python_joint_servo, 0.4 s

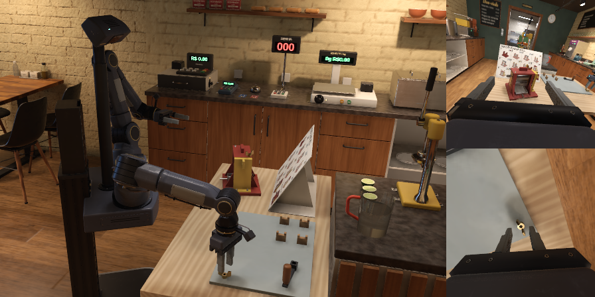R joints 95 48 71 71 118 -79 21, 307 -664 60, 0 0 -100, -77 -63 0, 36. L joints 47 -17 -2 150 84 73 38, 326 203 267, 82 -57 -7, -56 -82 11, 110. Torso joints 482. Base. Camera -22 -1740 886, 26 90 -36, 96 -27 3
right.servo_j([1.654, 0.831, 1.242, 1.243, 2.068, -1.384, 0.370])
right.gripper.move(0.036)
left.servo_j([0.818, -0.297, -0.041, 2.621, 1.466, 1.273, 0.672])
left.gripper.move(0.110)
torso.move(0.482)
base.move(0.000, 0.000, 0.000)

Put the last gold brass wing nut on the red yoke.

right.servo_j([1.650, 0.872, 1.209, 1.261, 2.040, -1.332, 0.390])
